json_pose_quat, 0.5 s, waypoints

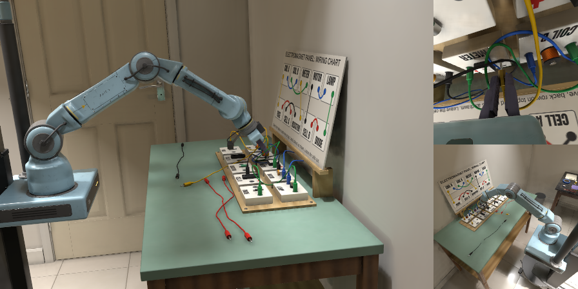R 804 20 881, 57 -2 -82, 4 100 1, 11. Base. Camera 468 -1476 1304, 11 96 -25, 99 -12 -6
{"arm": {"position": [0.804, 0.020, 0.881], "rotation": [0.297, 0.020, 0.955, -0.002], "gripper": 0.011}, "base": [0.000, 0.000, 0.000]}

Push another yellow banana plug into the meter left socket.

{"arm": {"position": [0.811, 0.019, 0.879], "rotation": [0.297, 0.021, 0.955, -0.003], "gripper": 0.000}}
